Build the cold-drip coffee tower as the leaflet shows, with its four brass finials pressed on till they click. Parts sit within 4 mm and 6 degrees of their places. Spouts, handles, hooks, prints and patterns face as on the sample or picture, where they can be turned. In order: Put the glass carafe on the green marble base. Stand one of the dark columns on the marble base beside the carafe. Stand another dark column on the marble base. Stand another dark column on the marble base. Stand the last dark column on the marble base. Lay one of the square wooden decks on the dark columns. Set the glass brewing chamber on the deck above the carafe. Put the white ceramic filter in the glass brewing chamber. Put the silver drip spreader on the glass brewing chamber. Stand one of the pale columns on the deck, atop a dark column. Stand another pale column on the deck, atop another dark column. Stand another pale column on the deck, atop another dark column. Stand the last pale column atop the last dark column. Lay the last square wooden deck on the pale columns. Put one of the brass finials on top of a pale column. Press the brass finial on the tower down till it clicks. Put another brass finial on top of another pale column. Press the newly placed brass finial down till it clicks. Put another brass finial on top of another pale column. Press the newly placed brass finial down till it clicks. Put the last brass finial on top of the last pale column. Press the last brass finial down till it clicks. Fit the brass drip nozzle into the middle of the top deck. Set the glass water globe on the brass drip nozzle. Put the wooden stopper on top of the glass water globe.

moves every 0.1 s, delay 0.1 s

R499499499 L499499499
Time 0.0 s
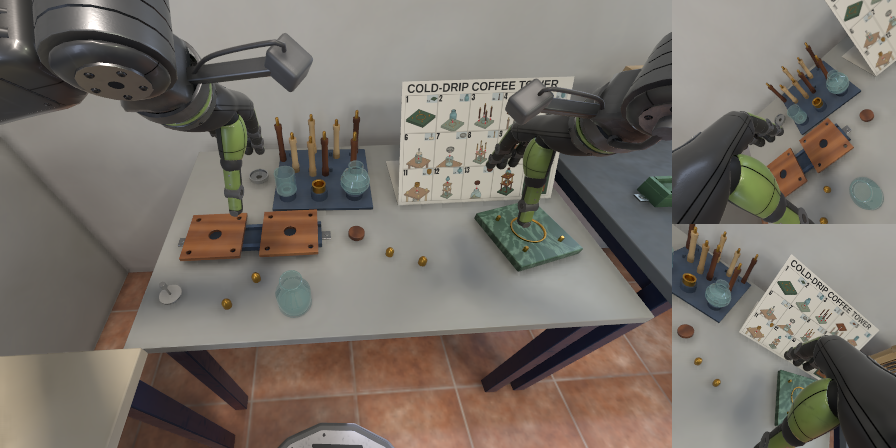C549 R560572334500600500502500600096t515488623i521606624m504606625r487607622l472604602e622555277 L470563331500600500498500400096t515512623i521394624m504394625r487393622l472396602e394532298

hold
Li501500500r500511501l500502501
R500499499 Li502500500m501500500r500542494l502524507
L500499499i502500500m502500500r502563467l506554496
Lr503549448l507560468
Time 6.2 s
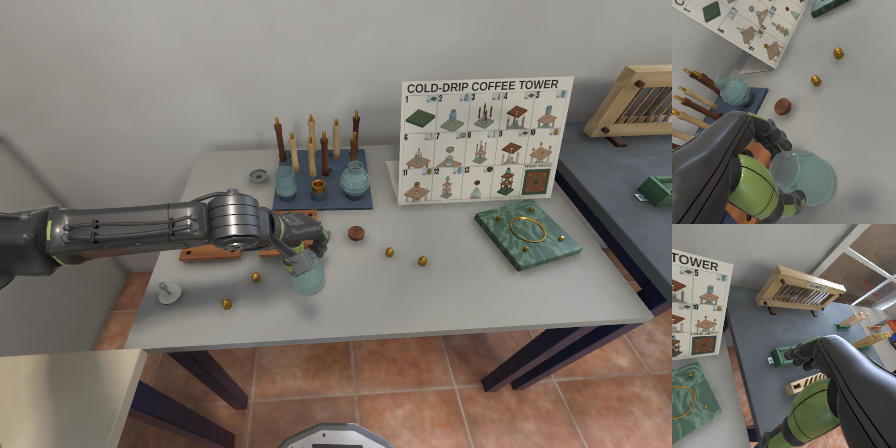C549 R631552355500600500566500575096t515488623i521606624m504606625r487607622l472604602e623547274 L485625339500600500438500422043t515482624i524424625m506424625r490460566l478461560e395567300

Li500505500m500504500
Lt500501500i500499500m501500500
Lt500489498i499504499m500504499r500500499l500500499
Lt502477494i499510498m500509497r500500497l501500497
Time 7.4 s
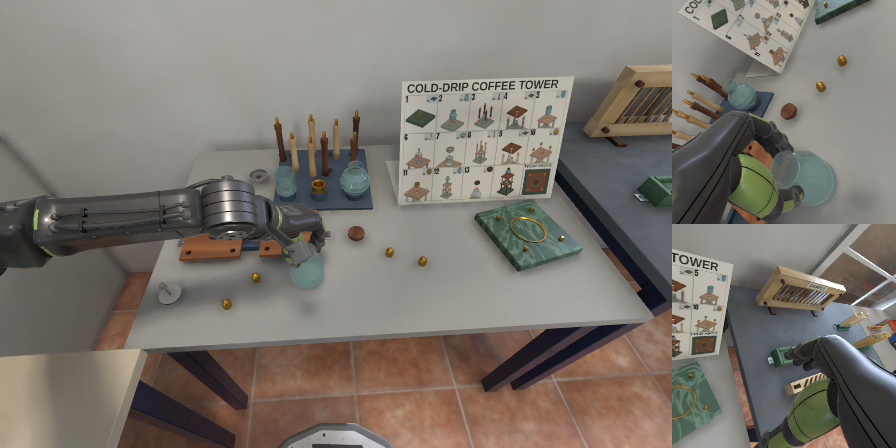C549 R631552355500600500566500575096t515488623i521606624m504606625r487607622l472604602e623547274 L485616339500600500438500422036t515478624i524428625m506427625r491460559l479460553e394560300

L499484499t501491499
L499492499t501490498l500499499
Lr500499499
Lt500490498i500504499m500504499l500499499
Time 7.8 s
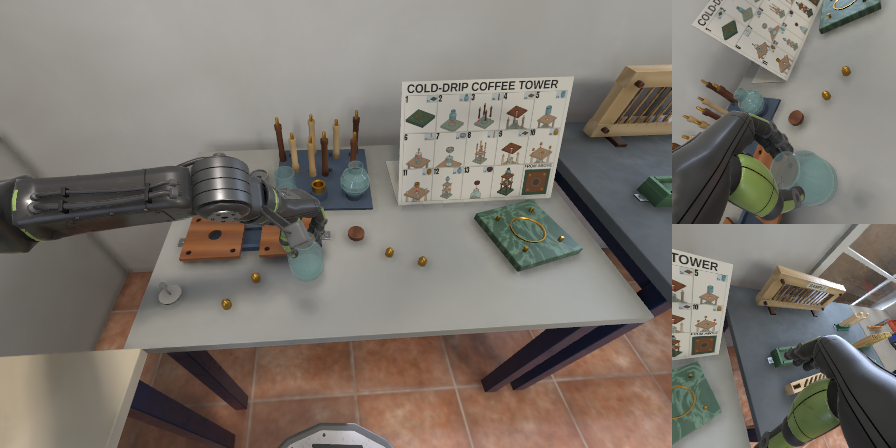C549 R631552355500600500566500575096t515488623i521606624m504606625r487607622l472604602e623547274 L484610339500600500438500422037t516479624i524428625m506427625r490459557l478459552e394559300

Lt500489498i500505499m500505498r500499499
Lt501487498i499506499m500506498r500498499 B502498499
Lt501487497 B508491497
Lt501486497i499507499m500507498 B516482493
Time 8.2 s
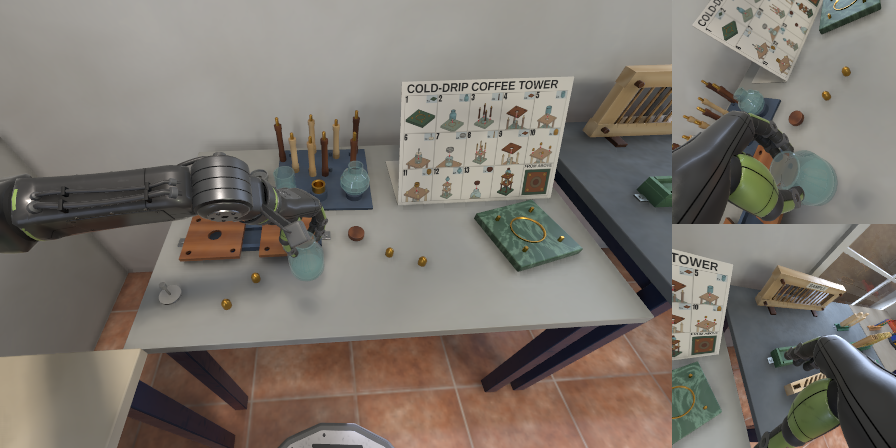C549 R631552355500600500566500575096t515488623i521606624m504606625r487607622l472604602e625547275 L485610339500600500438500422037t515479624i524428625m506427625r490457556l478458551e395559302

B524473490
B532465486
B537458484
B541454482
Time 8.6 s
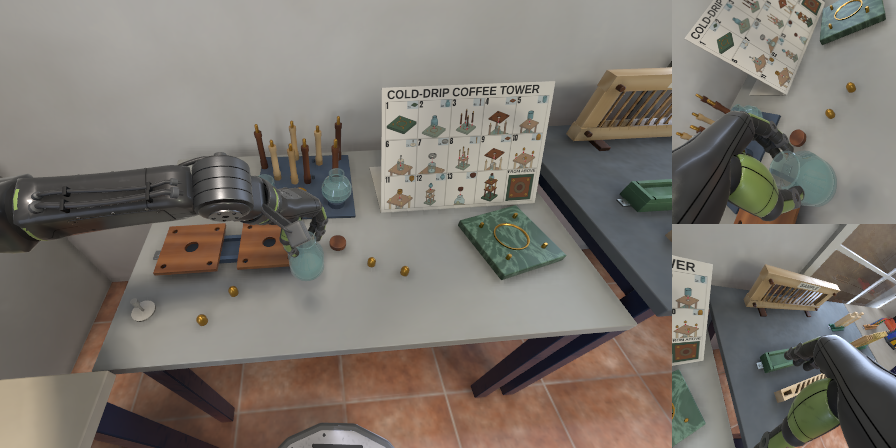C549 R631552355500600500566500575096t515488623i521606624m504606625r487607622l472604602e627547276 L485610339500600500438500422036t515479624i524428625m506427625r490457556l478458551e398559304

B542452482
B542452482
B540454483
B537458484
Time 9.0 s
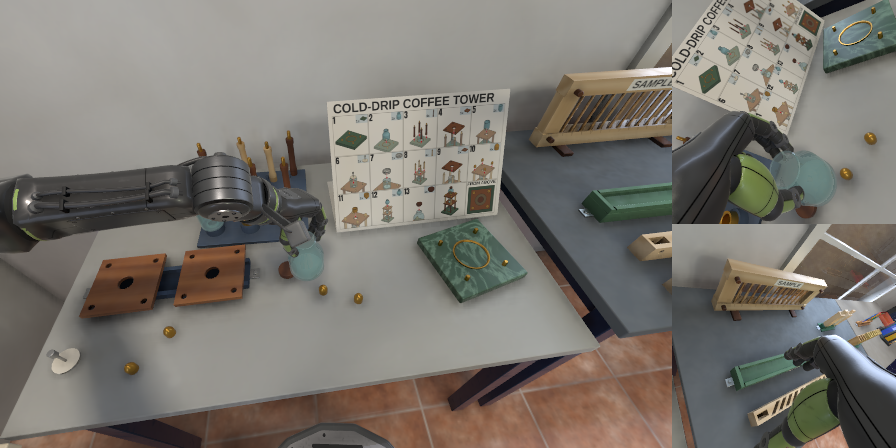C549 R631552355500600500566500575096t515488623i521606624m504606625r487607622l472604602e626547275 L484610339500600500438500422036t515479624i524428625m506427625r490457556l478458551e397559303

Lt501487498 B532463486
B526471489
B519480492
Lt501488498i499506499m500506499 B510489495
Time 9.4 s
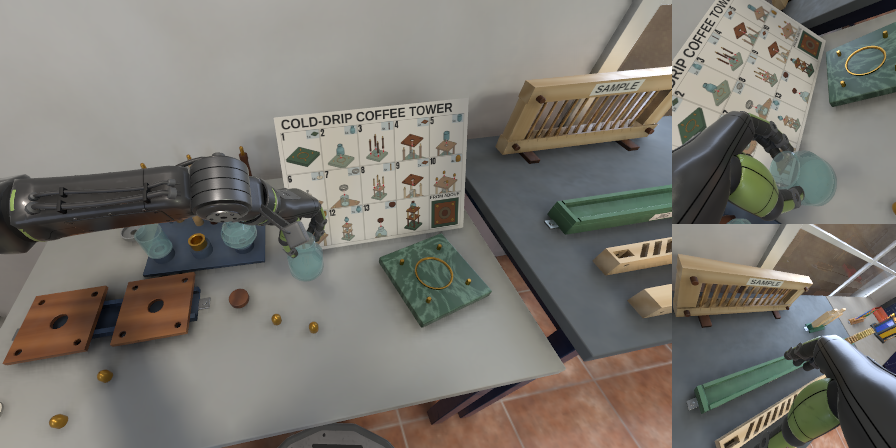C549 R630553355500600500566500575096t515488623i521606624m504606625r487607622l472604602e623547273 L484610338500600500438500422036t515479625i524428625m506428625r490457556l478458551e393558300

Lt501489498
Lt500490498i499505499m500505499
hold
Lt500491498
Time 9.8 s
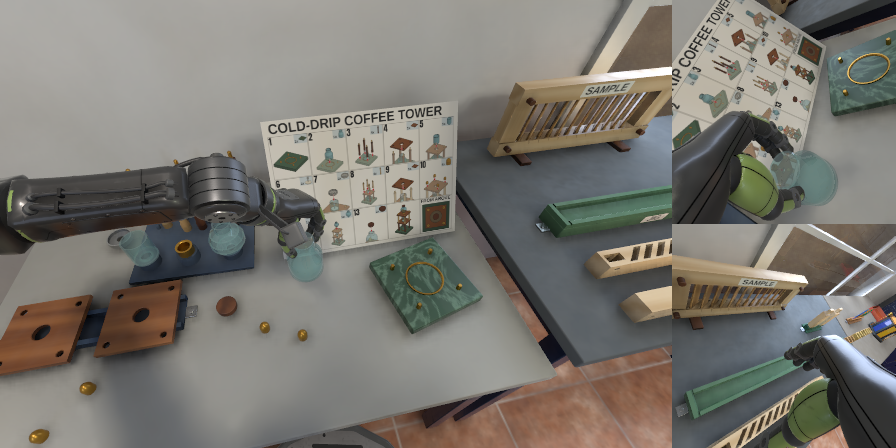C549 R630551355500600500566500575096t515488623i521606624m504606625r487607622l472604602e623547274 L484610339500600500438500422037t515479625i524428625m506427626r490457556l478458551e394559300

Li500504499
hold
Lt501489498i499505499m500506498
Lt501487498i499507499m500507498
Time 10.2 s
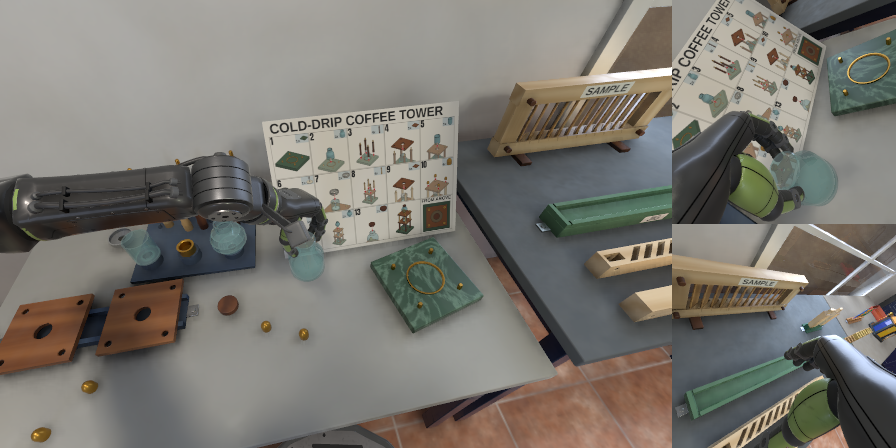C549 R631552355500600500566500575096t515488623i521606624m504606625r487607622l472604602e623547274 L484610339500600500438500422037t515479624i524428625m506427626r490457556l478458551e394559300

Lt501486498
Lt501486497
L502495499t501487497
L507489499t501489498i499506499m500506498
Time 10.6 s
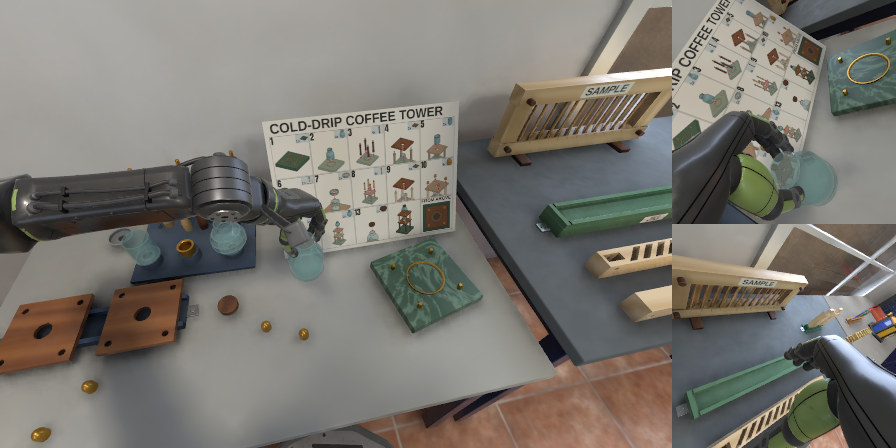C549 R631552355500600500566500575096t515488623i521606624m504606625r487607622l472604602e623547274 L485610339500600500438500422036t515479624i524428625m506428625r490457556l478458551e394558301

L519487499500503500500t501490498i499505499m500505498
L535491499500506500500
L547497499500509500500
L553500499500510500500t500488498i499506499m500506499e545500524
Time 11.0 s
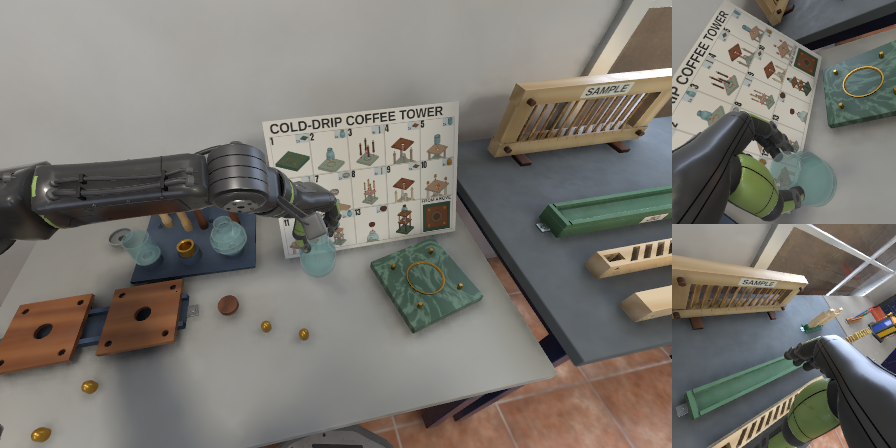C549 R631552355500600500566500575096t515488623i521606624m504606625r487607622l472604602e623547274 L496606339500600500433500426037t516479624i524428625m506428625r490457556l478458551e405558308

L554501499500511500500t500487498e546500521
L554501499501511499500e549500518
L554502499501511499500
L554501499501511499500t501489498m500506498
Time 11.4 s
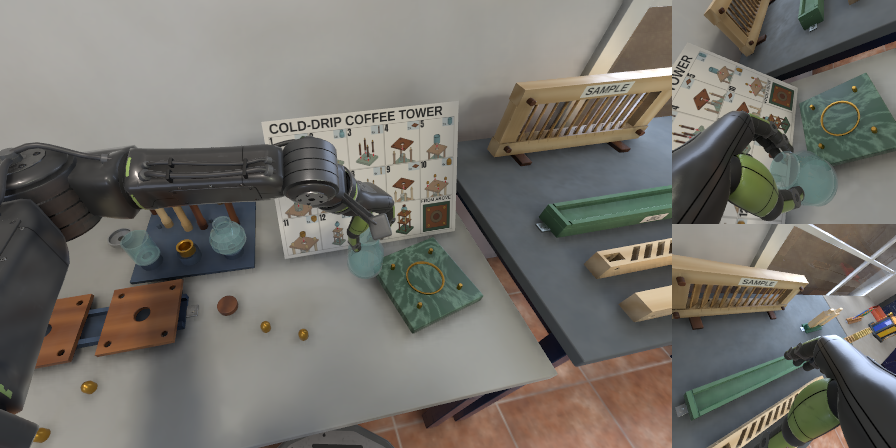C549 R631552355500600500566500575096t515488623i521606624m504606625r487607622l472604602e623547274 L519607338500600500422500438037t515479624i524428626m506427626r490457556l478458551e425557316

L553502499500511500500t501490498i499505499
L551504499500510500500t501491498m500505498
L540508499501507499500
L523513499t500490498i500505499
